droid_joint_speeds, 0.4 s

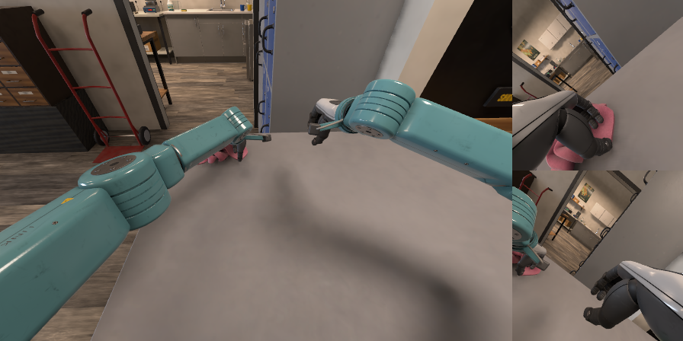R joints 89 42 -70 110 36 -75 68, 629 -151 999, 33 10 -94, 94 0 34, 25, tips 15 27 124, 21 67 126, 5 67 125. L joints 89 -5 -79 30 39 -58 56, 748 61 842, 8 2 -100, -98 -18 -8, 30, tips 15 -25 124, 21 -69 125, 4 -69 126. Torso joints 225. Base. Head 0 43. Camera 186 0 1283, 73 0 -68, 0 -100 0

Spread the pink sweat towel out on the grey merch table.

[0.00, 0.00, 0.00, -0.01, 0.00, 0.00, 0.00, 0.74, 0.000, 0.000, 0.000, 0.000, 0.000, 0.000, 0.000, 0.000, 0.000, -0.03, -0.05, 0.00, -0.11, -0.01, 0.07, -0.03, 0.69, 0.000, 0.000, 0.000, 0.000, 0.000, 0.000, 0.000, 0.000, 0.000, 0.000, 0.000, 0.000, 0.000, 0.00, 0.00]
